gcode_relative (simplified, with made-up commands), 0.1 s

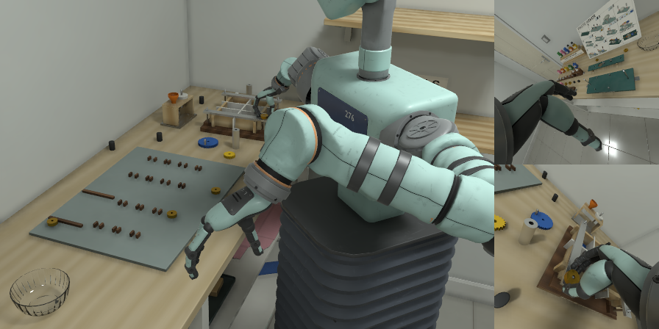R -79 -689 88, 2 6 -100, 55 -83 -4, 29, tips 12 18 105, 20 61 105, 5 60 106. L 483 316 361, 0 0 -100, -100 0 0, 81, tips 13 10 103, 18 -89 104, 3 -90 105. Base. Camera 706 856 828, -37 -80 -48, -91 41 2

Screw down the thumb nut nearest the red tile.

T1 G91 G1 X0.0 Y0.0 Z0.0 A0.0 B-0.7 C10.5 S30.0
T2 G91 G1 X-0.3 Y-0.1 Z0.2
